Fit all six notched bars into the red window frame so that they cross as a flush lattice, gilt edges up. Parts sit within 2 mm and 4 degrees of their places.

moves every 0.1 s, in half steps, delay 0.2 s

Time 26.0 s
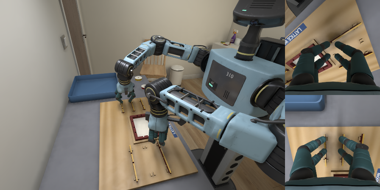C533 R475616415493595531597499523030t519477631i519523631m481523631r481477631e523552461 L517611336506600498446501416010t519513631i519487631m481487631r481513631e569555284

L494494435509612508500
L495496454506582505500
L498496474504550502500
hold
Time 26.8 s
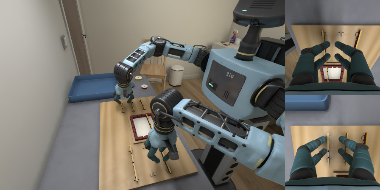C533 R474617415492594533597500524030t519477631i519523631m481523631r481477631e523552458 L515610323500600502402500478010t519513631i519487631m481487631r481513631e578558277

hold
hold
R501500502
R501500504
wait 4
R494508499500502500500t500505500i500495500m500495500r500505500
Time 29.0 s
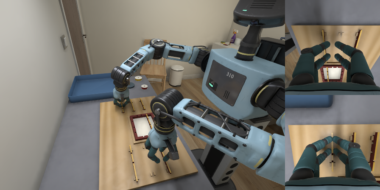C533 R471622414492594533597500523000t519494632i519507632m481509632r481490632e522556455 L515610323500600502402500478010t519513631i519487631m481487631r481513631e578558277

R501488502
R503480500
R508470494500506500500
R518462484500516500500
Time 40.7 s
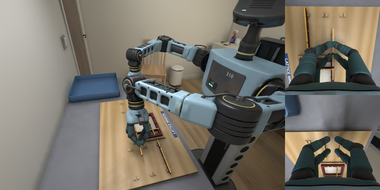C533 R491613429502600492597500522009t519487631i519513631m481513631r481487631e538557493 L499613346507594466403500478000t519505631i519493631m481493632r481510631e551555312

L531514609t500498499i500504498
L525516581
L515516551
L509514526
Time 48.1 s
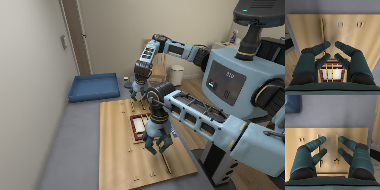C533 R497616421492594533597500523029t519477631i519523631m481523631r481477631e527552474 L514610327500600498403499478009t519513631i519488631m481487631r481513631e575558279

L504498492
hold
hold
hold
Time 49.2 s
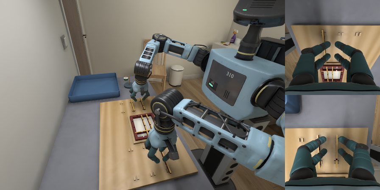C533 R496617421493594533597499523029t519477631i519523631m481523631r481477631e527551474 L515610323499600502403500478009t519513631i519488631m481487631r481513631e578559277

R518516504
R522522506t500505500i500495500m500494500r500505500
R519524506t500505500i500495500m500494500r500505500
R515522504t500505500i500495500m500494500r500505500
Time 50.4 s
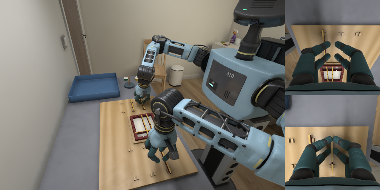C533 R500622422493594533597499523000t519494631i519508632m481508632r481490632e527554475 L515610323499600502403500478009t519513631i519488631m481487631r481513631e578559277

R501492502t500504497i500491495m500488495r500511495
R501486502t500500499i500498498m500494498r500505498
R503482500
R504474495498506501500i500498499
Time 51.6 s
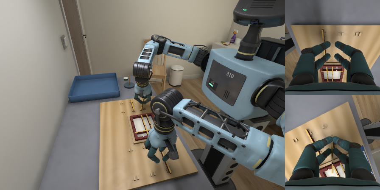C533 R504613407509594533596500473000t519493630i519507630m481508632r481490631e524551463 L515610323499600502403500478009t519513631i519488631m481487631r481513631e577559277

R528500377500614500500
R525506382498608501500
R522512392498596501500
R517516415497572500500
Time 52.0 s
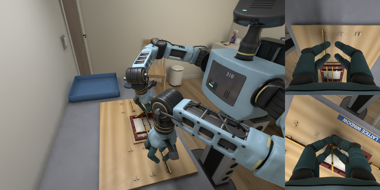C533 R509613384528594520555501417000t519493630i519507630m481508632r481490631e522553444 L515610323499600502403500478009t519513631i519488631m481487631r481513631e577559277

R512516439497550500500
R508514467
R504512485
R502510496498504501500
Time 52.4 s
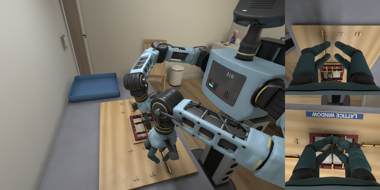C533 R511615372534594509525501403000t519493630i519507630m481508632r481490631e523556437 L515610323499600502403500478009t519513631i519488631m481487631r481513631e577559277

R501506502
hold
R501502504
hold
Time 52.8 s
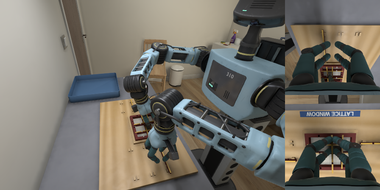C533 R511616371533594508523500403000t519493630i519507630m481508632r481490631e523556437 L515610323499600502403500478009t519513631i519488631m481487631r481513631e578559277

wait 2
R502502499498502501500
R499506496
R499508496500502503500
R500508497
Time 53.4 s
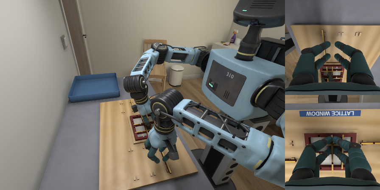C533 R511617371533594508522500403000t519493630i519507630m481508632r481490631e522556437 L515610323499600502403500478009t519513631i519488631m481487631r481513631e578559277

R503504500
R504502502
R505502504
R505502504
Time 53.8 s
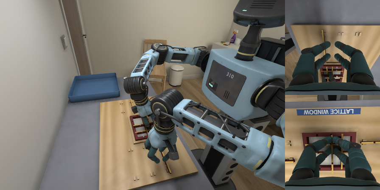C533 R511618370532594508522500402000t519493630i519507630m481507632r481490631e523557437 L515610323499600502403500478009t519513631i519488631m481487631r481513631e578559277

R505502504
R505502504
R505502504
R505502504
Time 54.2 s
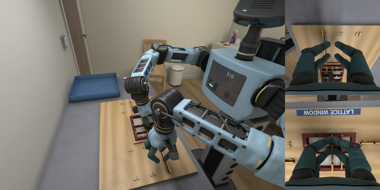C533 R511618370532594507522500402000t519493630i519507630m481507632r481490631e523557437 L515610323499600502403500478009t519513631i519488631m481487631r481513631e578559277

R502500503
R501500502
R500502503
hold
R500502503
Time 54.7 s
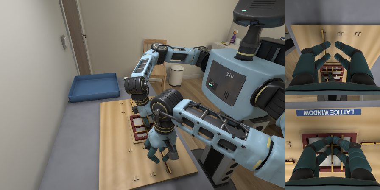C533 R511619371532594508522500402000t519493630i519507630m481508632r481490631e522557437 L515610323499600502403500478009t519513631i519488631m481487631r481513631e578559277

hold
hold
hold
hold
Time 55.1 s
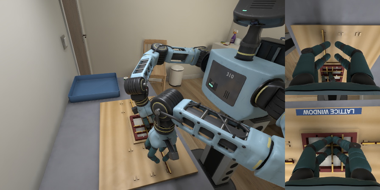C533 R511619371532594508522500402000t519493630i519507630m481508632r481490631e522557437 L515610323499600502403500478009t519513631i519488631m481487631r481513631e578559277

R501502502
R502506503
hold
R504504505
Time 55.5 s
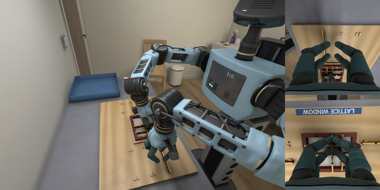C533 R511620371532594508522500402000t519493630i519507630m481508632r481490631e522557437 L515610323499600502403500478009t519513631i519488631m481487631r481513631e578559277

R502502506
hold
R500502507
hold
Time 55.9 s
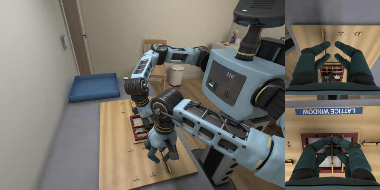C533 R511620371532594508522500402000t519493630i519507630m481508632r481490631e522557437 L515610323499600502403500478009t519513631i519488631m481487631r481513631e578559277

R500504507
hold
hold
R503500500
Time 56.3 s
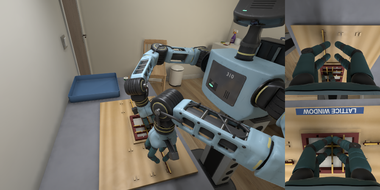C533 R511621372532594508522500402000t519493630i519507630m481508632r481490631e522558438 L515610323499600502403500478009t519513631i519488631m481487631r481513631e577559277

hold
R503502498
R503502498
R503502498
hold
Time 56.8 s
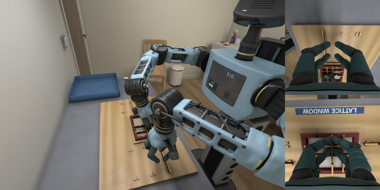C533 R511621371532594508522500402000t519493630i519507630m481508632r481490631e522558437 L515610323499600502403500478009t519513631i519488631m481487631r481513631e578559277

R502500499
hold
hold
R503500500
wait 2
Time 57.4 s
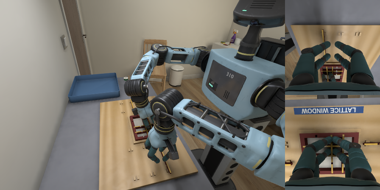C533 R511621371532594508522500402000t519493630i519507630m481507631r481489631e522558437 L515610323499600502403500478009t519513631i519488631m481487631r481513631e577559277

R502500503t500501500i500498499m500496498r500506498 Lt500510500i500489500m500490500r500510500
R501500504t500498501i500501500m500500499r500502499
Rt500495501i500505501m500505500r500499500
Rt500494501i500506501m500506500r500498500
R502494503t500496500
R502490503r500498500
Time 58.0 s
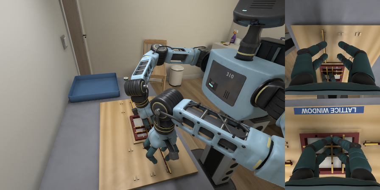C533 R511621371532594508522500402001t519491631i519508631m481509631r481489631e522558437 L515610323499600502403500478028t519522631i519478631m481479631r481522631e578559277

R502484503r500499500
R501480504500498500500
R497472517500488503500
R493466538498472507500 L502500503497500500500
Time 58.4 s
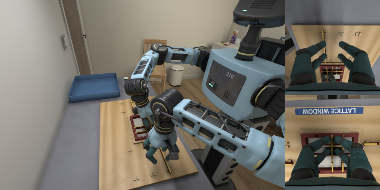C533 R511620371532594508522500402010t519487631i519513631m481513632r481487631e522557437 L515610323499600502403500478030t519523631i519477631m481477631r481523631e578559277

R483464575492446513500 L504504509490500497500
R472470610489420518500 L507510517479500495500
R462478640484396522500 L511522529463498490500
R455488658481382524500 L516530538449498488500
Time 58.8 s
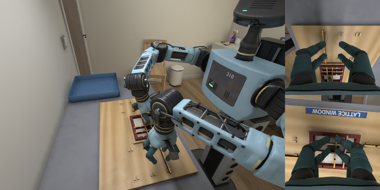C533 R510615376528596510535500406010t519487631i519513631m481513632r481487631e522554442 L515611323500600501403500478030t519523631i519477631m481477631r481523631e577559277

R448496665474374522500 L515530536449500488500
R447498666471372519500 L513524530458500491500
R446500659470376513500 L509514518474500495500
R448500645472386509500e570528638
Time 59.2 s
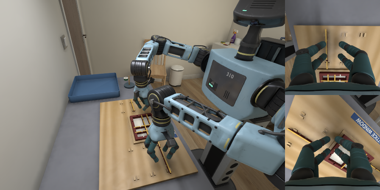C533 R501613403506599508587498451010t519487631i519513631m481513632r481487631e526553473 L517615328506597475403500477030t519523631i519477631m481477631r481523631e566558287

R457500614478408504500e555524594
R468498581484432502500e540512557
R482498546491460502500e521508529 L502500499
hold
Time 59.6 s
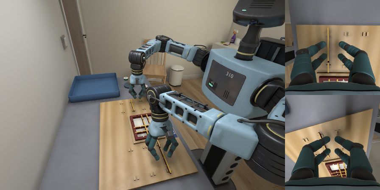C533 R493613425501600494600499509010t519487631i519513631m481513632r481487631e536556492 L518616329508594466403500477030t519523631i519477631m481477631r481523631e563557289

R500498507
hold
hold
hold
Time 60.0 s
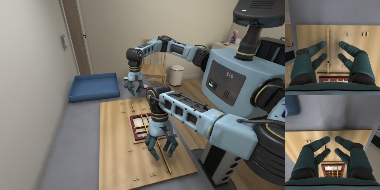C533 R491613429502600491598500522010t519487631i519513631m481513632r481487631e538557494 L518617329508594466403500477030t519523631i519477631m481477631r481523631e563558289

hold
hold
R502498496 L503500498
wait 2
R502498499500498500500
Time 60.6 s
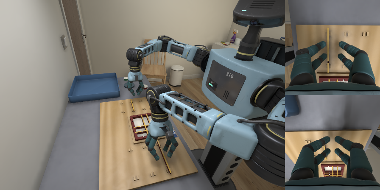C533 R491613428502600491598500522010t519487631i519513631m481513632r481487631e538557494 L518617329508594467403500477030t519523631i519477631m481477631r481523631e563558289

hold
hold
hold
L511506502t500495500i500504500m500505500r500495500
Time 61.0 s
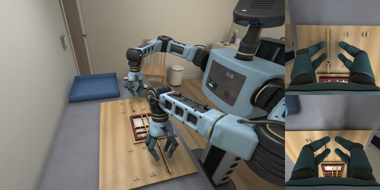C533 R491613428502600491597500523010t519487631i519513631m481513632r481487631e538557493 L518617329508594467403500477030t519523631i519477631m481477631r481523631e563558289

L518514504
L521522505t500495500i500504500m500505500
L520524503t500495500i500504500m500505500r500495500
L514522502t500495500i500504500m500505500r500495500
L508518501t500495500i500504500m500505500r500495500
